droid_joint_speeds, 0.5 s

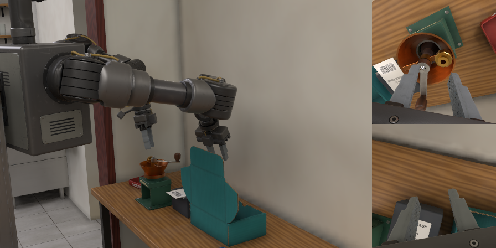R joints 75 20 -78 77 -72 -31 -54, 669 -133 198, 41 9 -91, 20 -98 0, 40. L joints 99 20 -115 92 -56 10 110, 562 126 218, 3 -19 -98, 80 59 -10, 41. Torso joints 894. Base. Camera -558 -1293 664, 67 72 -20, 73 -68 -4

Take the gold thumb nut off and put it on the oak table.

[0.00, 0.00, 0.00, 0.00, 0.00, 0.00, 0.00, 0.63, -0.03, 0.11, -0.05, -0.05, 0.22, 0.17, -0.76, 0.62, -0.001, 0.000, 0.000, 0.000]
